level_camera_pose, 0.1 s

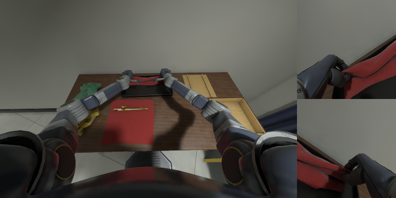R 117 622 626, -5 91 41, -3 -41 91, 0, tips 15 42 123, 21 56 125, 4 55 124, -12 51 122, -27 53 109. L -148 628 614, 2 91 40, 3 40 -91, 1, tips 16 -43 122, 20 -59 124, 4 -59 124, -12 -56 122, -28 -58 109. Base. Head 0 57. Camera 673, 0 84 54, 100 0 0
R529655407495591541497459591000t500500500i500500500m500500500r500500500l500500500 L463657404502591540503540409001t500500500i500500500m500500500r500500500l500500500 B500500500 E500500

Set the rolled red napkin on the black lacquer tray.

R529655406t501509497i500493498m500498499r500501500 L463657404502591540503540409000t500496499i500504499m500501500l500499500
